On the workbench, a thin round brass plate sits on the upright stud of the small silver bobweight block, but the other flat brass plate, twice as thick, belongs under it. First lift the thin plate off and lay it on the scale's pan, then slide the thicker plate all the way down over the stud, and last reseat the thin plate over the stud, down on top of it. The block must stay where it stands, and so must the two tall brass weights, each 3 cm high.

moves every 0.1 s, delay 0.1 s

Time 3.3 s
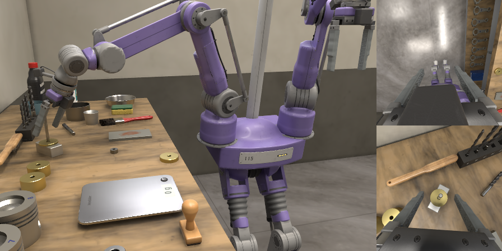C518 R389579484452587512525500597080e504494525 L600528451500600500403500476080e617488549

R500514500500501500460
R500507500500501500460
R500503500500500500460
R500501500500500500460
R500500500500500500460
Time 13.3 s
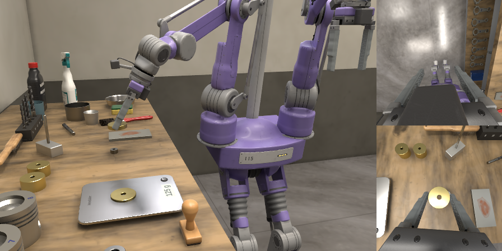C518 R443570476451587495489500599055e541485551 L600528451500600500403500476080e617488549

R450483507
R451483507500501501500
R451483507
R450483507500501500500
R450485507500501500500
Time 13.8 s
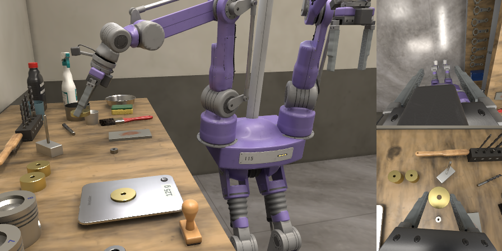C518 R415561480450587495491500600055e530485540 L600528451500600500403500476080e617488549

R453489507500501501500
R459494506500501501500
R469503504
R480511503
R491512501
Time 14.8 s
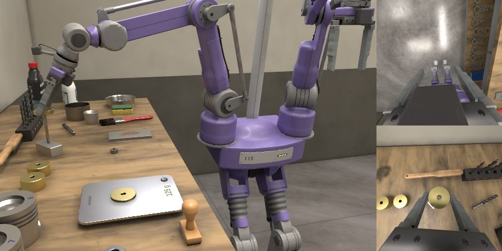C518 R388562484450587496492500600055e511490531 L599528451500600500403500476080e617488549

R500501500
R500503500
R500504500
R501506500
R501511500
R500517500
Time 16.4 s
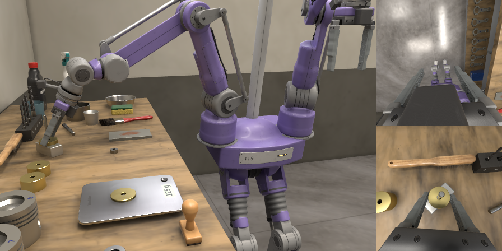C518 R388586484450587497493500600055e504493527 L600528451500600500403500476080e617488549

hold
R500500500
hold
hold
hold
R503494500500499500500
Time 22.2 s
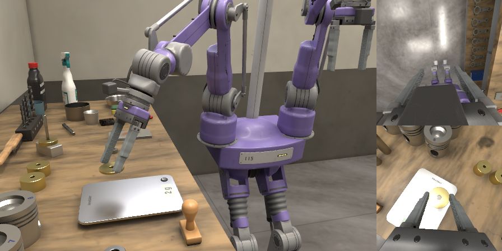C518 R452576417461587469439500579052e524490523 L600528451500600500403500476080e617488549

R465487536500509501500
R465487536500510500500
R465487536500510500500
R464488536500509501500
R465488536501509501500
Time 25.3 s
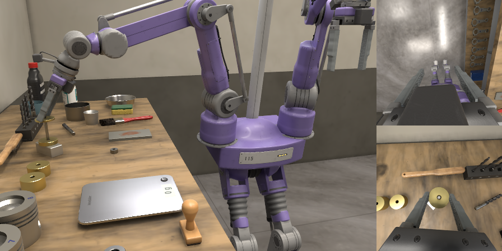C518 R388568484450587496493500600052e510490531 L600528451500600500403500476080e617488549

R500526500
R500524500
R500520500
R500515500
R501509500
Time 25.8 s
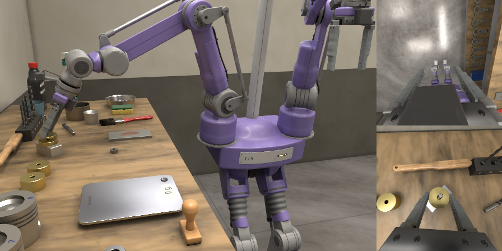C518 R388581484450587496493500600052e506492529 L600528451500600500403500476080e617488549

R501505500500500500528
R500502500
hold
hold
hold
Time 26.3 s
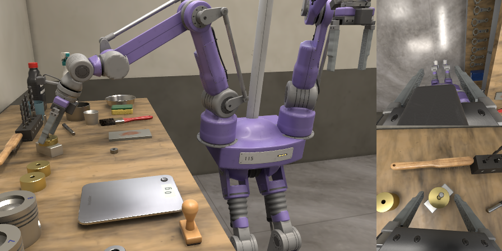C518 R389583484450587496493500600080e505492528 L600528451500600500403500476080e617488549

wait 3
R500495500
R501488500
R505478501
R509469501
R516463501
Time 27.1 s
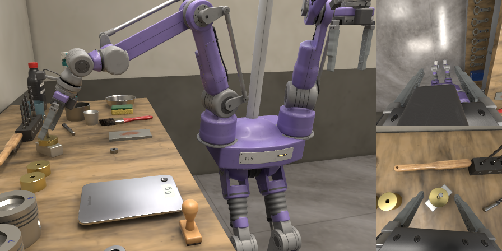C518 R389578484450587496493500600080e508491529 L599528451500600500403500476080e617488549

R521461502
R522463502
R520468502
R516475501
R512481501
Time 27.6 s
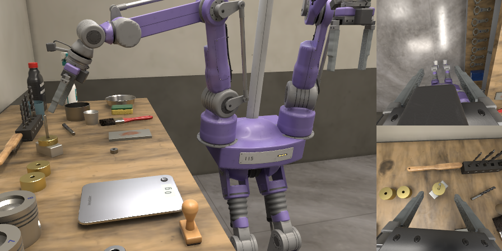C518 R400558485450587496493500600080e521487536 L600528451500600500403500476080e617488549

R508487500
R505492500
R503496500
hold
hold
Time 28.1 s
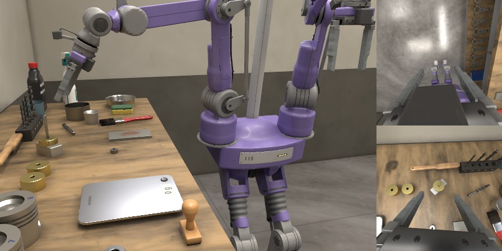C518 R404551485450587496493500600080e526486538 L600528451500600500403500476080e617488549

hold
hold
hold
hold
hold
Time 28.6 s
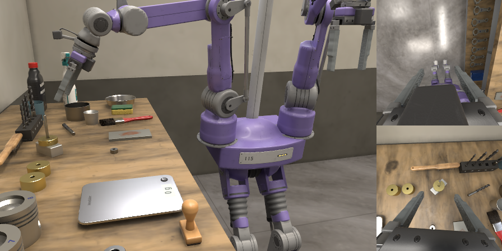C518 R404551485450587496493500600080e526486538 L600528451500600500403500476080e617488549

hold
hold
hold
hold
hold
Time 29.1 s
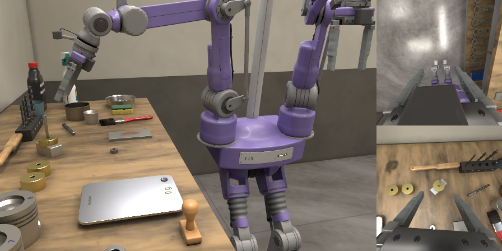C518 R404551485450587496493500600080e526486538 L600528451500600500403500476080e617488549

done
